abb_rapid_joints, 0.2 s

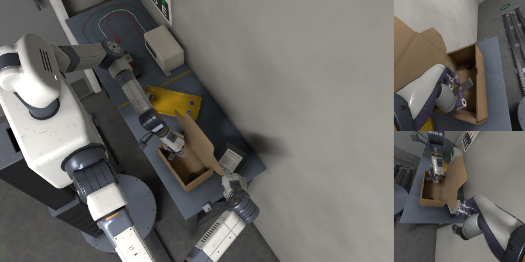R joints -10 74 7 109 103 -67 -53, 420 -383 1073, 0 0 -100, 46 89 0, 24, tips 15 27 124, 21 66 125, 5 66 125, -12 67 122, -27 69 109. L joints 50 20 -98 104 24 -51 42, 370 -88 884, -1 0 -100, -52 85 1, 9, tips 17 -30 107, 19 -62 108, 6 -45 62, -10 -43 56, -22 -42 51. Torso joints 860. Base. Camera 147 -582 2230, 24 36 -90, 84 -54 2
T_ROB_R: MoveAbsJ [-10.4,74.1,6.7,108.5,102.5,-66.7,-52.7], vmax, fine, tool0;
T_ROB_R: g_MoveTo 24.2;
T_ROB_R: Set_thumb [15.4,27.0,123.9];
T_ROB_R: Set_index [20.9,66.1,125.2];
T_ROB_R: Set_middle [4.5,66.2,124.9];
T_ROB_R: Set_ring [-12.4,66.8,122.0];
T_ROB_R: Set_little [-27.3,68.6,109.5];
T_ROB_L: MoveAbsJ [49.6,19.8,-97.8,103.7,23.5,-50.5,42.3], vmax, fine, tool0;
T_ROB_L: g_MoveTo 8.9;
T_ROB_L: Set_thumb [17.0,-29.9,107.0];
T_ROB_L: Set_index [18.7,-62.3,107.9];
T_ROB_L: Set_middle [6.2,-45.4,62.4];
T_ROB_L: Set_ring [-10.3,-42.7,55.7];
T_ROB_L: Set_little [-22.1,-42.1,51.1];
Set_torso [860.1];
Set_base [0.0,0.0,0.0];

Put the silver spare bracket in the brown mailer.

T_ROB_R: g_MoveTo 24.1;
T_ROB_R: Set_thumb [15.4,27.1,123.9];
T_ROB_R: Set_index [20.9,66.0,125.1];
T_ROB_R: Set_middle [4.6,66.2,124.8];
T_ROB_R: Set_ring [-12.3,66.7,122.1];
T_ROB_R: Set_little [-27.3,68.8,109.5];
T_ROB_L: MoveAbsJ [45.9,18.6,-98.5,97.3,20.4,-45.6,41.5], vmax, fine, tool0;
T_ROB_L: g_MoveTo 0.0;
T_ROB_L: Set_thumb [17.1,-35.8,103.8];
T_ROB_L: Set_index [19.0,-54.9,104.3];
T_ROB_L: Set_middle [6.2,-45.4,62.3];
T_ROB_L: Set_ring [-10.4,-42.9,55.3];
T_ROB_L: Set_little [-21.6,-42.1,51.3];
Set_base [0.0,0.1,0.0];
